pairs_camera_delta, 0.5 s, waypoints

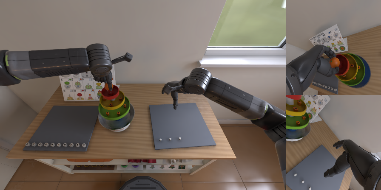R 139 21 601, 0 69 72, -34 -68 65, 96, tips 15 -11 123, 23 105 124, 6 105 126, -10 40 66, -21 39 60. L -167 -48 566, 0 69 72, 44 65 -62, 36, tips 16 -22 124, 23 -72 125, 6 -73 125, -10 -40 63, -21 -39 56. Base. Head 0 46. Camera 1460, 0 -69 -72

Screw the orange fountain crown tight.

R: position x=-1 y=+0 z=+0 rotation rx=+0.0 ry=+0.1 rz=-0.1 index index_x=+0 index_y=+1 index_z=+0 middle middle_x=+0 middle_y=+0 middle_z=+0 ring ring_x=+0 ring_y=+0 ring_z=-1 little little_x=+0 little_y=+0 little_z=+0 | L: position x=-2 y=+1 z=+1 rotation rx=+0.1 ry=+37.9 rz=+38.9 grip=-15 thumb thumb_x=+0 thumb_y=-12 thumb_z=-3 index index_x=+0 index_y=+6 index_z=-1 middle middle_x=+0 middle_y=+7 middle_z=-1 ring ring_x=+0 ring_y=+0 ring_z=-4 little little_x=+0 little_y=-1 little_z=-4 | base forward=+0 left=+0 turn_left=+0.0
